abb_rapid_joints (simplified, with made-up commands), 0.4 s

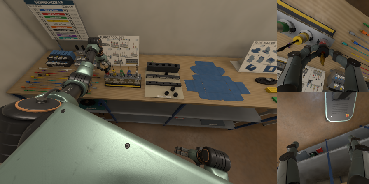R joints -36 10 135 8 -98 -83, 226 -258 47, 1 0 -100, 1 100 0, 126, tips 0 -75 146, 12 74 147, -12 74 147. L joints 42 36 55 27 -102 -65, 557 545 166, 0 -1 -100, -70 71 0, 26, tips 0 23 145, 12 -19 146, -12 -21 147. Torso joints 869. Base. Head 24 57. Camera 116 29 737, 50 23 -84, 41 -91 0
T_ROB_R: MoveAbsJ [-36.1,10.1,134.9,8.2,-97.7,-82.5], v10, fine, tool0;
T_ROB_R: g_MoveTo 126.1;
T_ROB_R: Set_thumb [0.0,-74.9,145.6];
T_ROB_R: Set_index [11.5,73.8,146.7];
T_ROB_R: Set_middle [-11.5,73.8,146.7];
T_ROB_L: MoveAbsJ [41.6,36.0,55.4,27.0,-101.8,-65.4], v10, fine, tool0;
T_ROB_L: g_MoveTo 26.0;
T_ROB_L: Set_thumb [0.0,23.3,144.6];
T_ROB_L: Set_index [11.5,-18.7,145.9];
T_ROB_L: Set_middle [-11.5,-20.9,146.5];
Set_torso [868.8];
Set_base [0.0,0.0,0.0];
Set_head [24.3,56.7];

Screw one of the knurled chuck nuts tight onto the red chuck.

T_ROB_R: MoveAbsJ [-36.0,9.9,134.9,8.0,-97.8,-82.7], v10, fine, tool0;
T_ROB_R: Set_index [11.5,73.6,146.8];
T_ROB_R: Set_middle [-11.5,73.6,146.8];
T_ROB_L: MoveAbsJ [41.8,35.9,55.0,26.6,-101.4,-118.3], v10, fine, tool0;
T_ROB_L: g_MoveTo 11.5;
T_ROB_L: Set_thumb [0.0,-0.3,134.7];
T_ROB_L: Set_index [11.5,-1.6,139.8];
T_ROB_L: Set_middle [-11.5,-0.9,139.4];
Set_base [0.2,-0.1,0.0];
Set_head [24.2,56.7];
